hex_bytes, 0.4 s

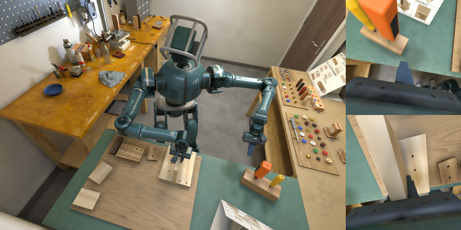R 80 866 451, -1 100 -1, -97 -1 25, 18. L 473 825 479, -6 89 -46, -95 9 29, 0. Base. Camera 978, 4 74 67, 100 -5 0

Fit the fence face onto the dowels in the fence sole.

8027FA88280480880AFFF7FF7F6804800800800FFF800800800
